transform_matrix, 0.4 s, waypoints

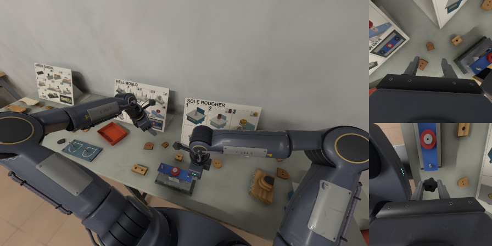R 301 52 167, 0 0 -100, 100 -3 0, 34. L 456 336 178, 24 -25 -94, -72 -70 0, 58. Base. Camera 50 26 711, 67 21 -71, 30 -95 0
right matrix: 0.027 1.000 -0.003 0.301 1.000 -0.027 0.003 0.052 0.003 -0.003 -1.000 0.167; gripper: 0.034
left matrix: 0.655 -0.716 0.241 0.456 -0.672 -0.698 -0.246 0.336 0.345 -0.001 -0.939 0.178; gripper: 0.058
base: 0.000 0.000 0.000

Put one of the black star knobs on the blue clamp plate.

right matrix: -0.221 0.975 -0.001 0.305 0.975 0.221 0.001 0.086 0.001 0.000 -1.000 0.177; gripper: 0.000
left matrix: 0.655 -0.716 0.241 0.456 -0.673 -0.698 -0.245 0.336 0.344 -0.001 -0.939 0.178
